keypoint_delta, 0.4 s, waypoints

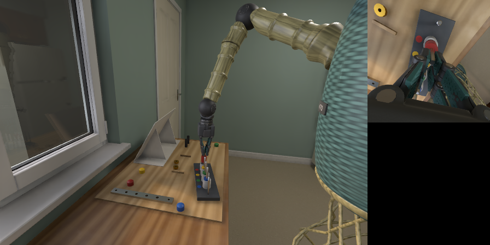R 115 411 872, -1 100 0, 100 1 0, 9. Base. Camera 563, 0 28 96, 100 -1 0

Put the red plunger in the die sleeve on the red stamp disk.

R500506499508501501491500501 B500500500
